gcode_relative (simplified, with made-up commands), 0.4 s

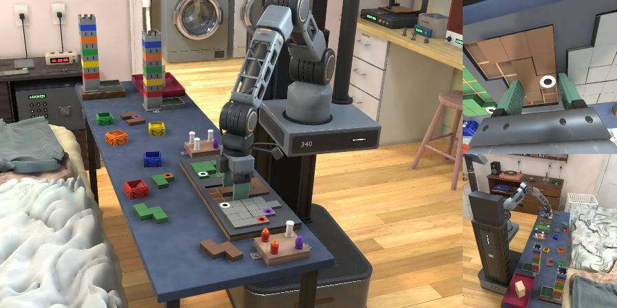R 417 -335 31, 0 0 -100, 100 9 0, 62. Base. Camera 1619 -698 707, -87 25 -42, 26 96 3

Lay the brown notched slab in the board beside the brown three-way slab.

G91 G1 X-0.7 Y-0.4 Z12.6 A0.0 B0.0 C0.0 S69.7
